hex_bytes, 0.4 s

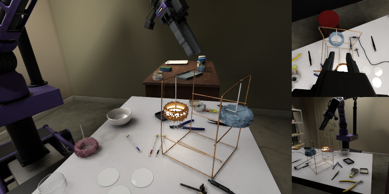R 124 50 427, 41 80 -43, -73 0 -69, 27. Camera 365, -3 38 92, 100 7 0

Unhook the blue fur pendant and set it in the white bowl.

90A6FAB1A7FA88C81BAC9
